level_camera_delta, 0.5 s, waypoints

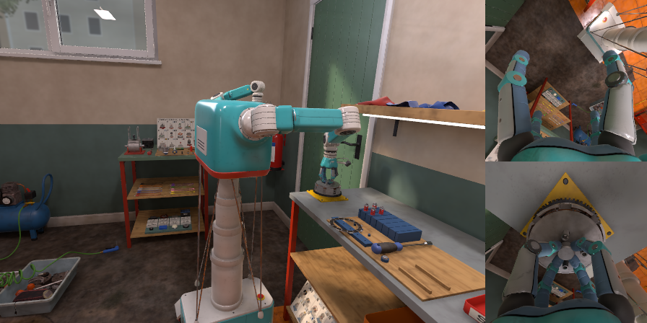R 441 402 1246, 1 100 2, -98 2 -22, 18, tips 0 -18 122, 18 0 122, 0 14 122, -14 0 122. L 89 152 1601, 0 100 0, 36 0 -93, 126, tips 0 73 123, 73 0 123, 0 -73 123, -73 0 123. Base. Camera 482, 1 24 97, 100 -3 0

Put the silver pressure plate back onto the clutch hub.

R500507500500500500485t501526482i465498473m507476485r522498486 L500500500 B500500500
